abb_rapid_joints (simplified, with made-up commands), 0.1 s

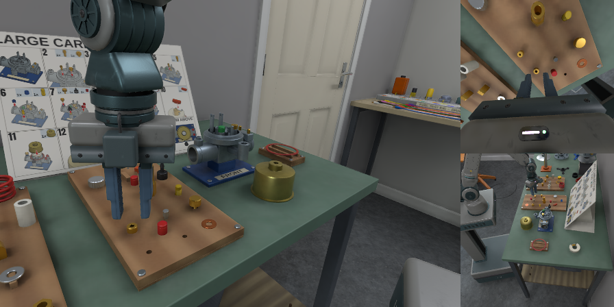R joints -11 23 -7 118 5 39 50, 493 36 40, 0 0 -100, -76 -65 0, 24. Torso joints 483. Camera 236 237 243, 46 -81 -36, -85 -52 7
MoveAbsJ [-10.6,23.2,-7.1,117.9,4.7,39.0,49.7], v10, fine, tool0;
g_MoveTo 23.9;
Set_torso [483.4];

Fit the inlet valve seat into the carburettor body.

MoveAbsJ [-10.8,24.1,-6.7,118.1,4.7,38.1,49.3], v60, fine, tool0;
